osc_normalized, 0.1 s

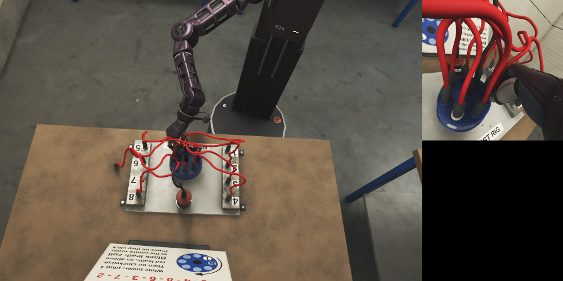R 635 -275 974, 28 19 -94, 81 -58 12, 9, tips 11 30 105, 18 50 107, 2 53 109, -8 34 55, -18 33 50. Base. Camera 1112 -113 2069, -44 -4 -90, -26 96 8

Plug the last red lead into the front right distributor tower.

[-0.002, 0.001, -0.007, 0.037, 0.012, 0.006, 1.00, 0.000, 0.000, 0.000, 0.000, 0.000, 0.000, 0.000, 0.000, 0.000, 0.000, 0.000, 0.000, 0.000, 0.000, 0.000, 0.000, 0.000, 0.000]
